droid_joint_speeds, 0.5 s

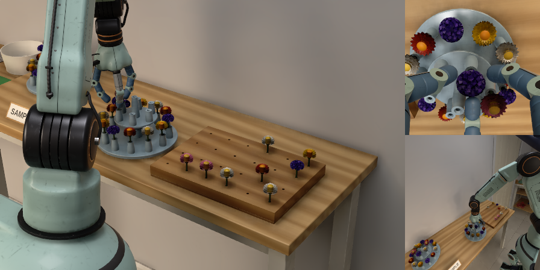R joints -33 13 115 -9 43 -15, 353 224 982, 4 0 -100, 59 81 2, 36, tips 0 -26 147, 22 13 147, -22 13 146. Torso joints 268. Base. Camera -748 -852 1713, 70 52 -48, 59 -81 -1

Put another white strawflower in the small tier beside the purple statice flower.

[0.11, -0.20, 0.03, 0.06, 0.17, -0.19, 0.72, 0.000, -0.005, 0.000, 0.000, 0.000, 0.000, -0.003, 0.001, 0.000, 0.000, 0.000, 0.000, 0.000]
